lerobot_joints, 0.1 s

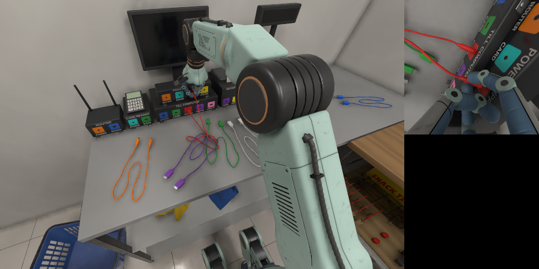R joints -1 24 58 -1 69 2, 652 7 115, 25 0 -97, 97 -2 25, 16, tips 0 28 102, 10 -3 143, -10 -3 143. Torso joints 48. Base. Head -21 47. Camera 89 182 490, 64 -24 -73, -35 -94 0
{"j1.pos": -0.9, "j2.pos": 24.3, "j3.pos": 58.4, "j4.pos": -0.7, "j5.pos": 69.0, "j6.pos": 2.2, "grip.pos": 12, "thumb_x.pos": 0.0, "thumb_y.pos": 28.5, "thumb_z.pos": 102.2, "index_x.pos": 9.7, "index_y.pos": -3.4, "index_z.pos": 143.0, "middle_x.pos": -9.6, "middle_y.pos": -2.7, "middle_z.pos": 143.1, "t1.pos": 48.4, "forward.pos": 0.0, "left.pos": 0.0, "turn_left.pos": 0.0, "pan.pos": -20.6, "tilt.pos": 47.0}

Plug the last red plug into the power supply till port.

{"j1.pos": -1.0, "j2.pos": 24.4, "j3.pos": 58.1, "j4.pos": -0.9, "j5.pos": 68.5, "j6.pos": 2.3, "grip.pos": 14, "thumb_x.pos": 0.0, "thumb_y.pos": 28.5, "thumb_z.pos": 102.2, "index_x.pos": -12.2, "index_y.pos": -4.4, "index_z.pos": 130.1, "middle_x.pos": 12.4, "middle_y.pos": -4.4, "middle_z.pos": 130.2, "t1.pos": 48.4, "forward.pos": 0.3, "left.pos": 0.0, "turn_left.pos": 0.0, "pan.pos": -20.6, "tilt.pos": 47.0}
